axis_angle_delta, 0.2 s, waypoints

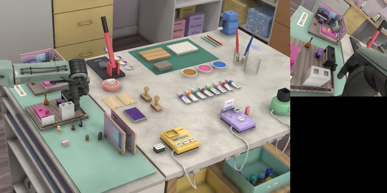R 575 132 873, 6 1 -100, 24 97 2, 29, tips 20 23 149, 19 90 150, 8 52 89, -13 49 79. Camera 251 -1519 1951, 30 79 -53, 95 -32 5

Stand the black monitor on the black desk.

position: 0.4 -2.1 -1.9; rotation: 0.02 0.23 0.97 9.8; gripper: 2.9; thumb: 0.0 0.0 0.0; index: 0.0 0.0 0.0; middle: 0.0 0.0 0.0; ring: 0.0 0.0 0.0
